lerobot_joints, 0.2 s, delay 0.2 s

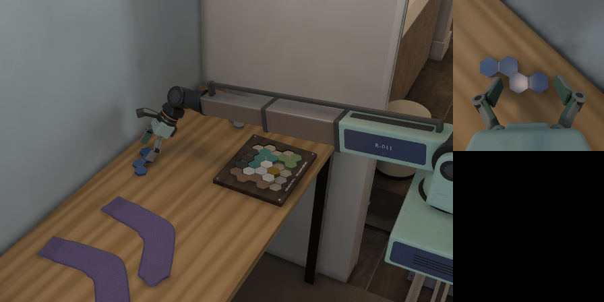R joints 8 80 211 211 31 -61 117, 1005 -25 26, 41 40 -82, 69 -72 0, 94. Torso joints 692. Base. Camera 41 1274 1194, 37 -72 -59, -89 -46 0
{"j1.pos": 7.7, "j2.pos": 80.2, "j3.pos": 210.9, "j4.pos": 210.9, "j5.pos": 31.4, "j6.pos": -60.7, "j7.pos": 117.5, "grip.pos": 97, "t1.pos": 692.0, "forward.pos": 0.0, "left.pos": 0.0, "turn_left.pos": 0.0}

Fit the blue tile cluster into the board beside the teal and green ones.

{"j1.pos": 7.7, "j2.pos": 79.8, "j3.pos": 211.6, "j4.pos": 211.6, "j5.pos": 31.4, "j6.pos": -60.3, "j7.pos": 117.2, "grip.pos": 97, "t1.pos": 692.0, "forward.pos": 0.0, "left.pos": 0.0, "turn_left.pos": 0.0}
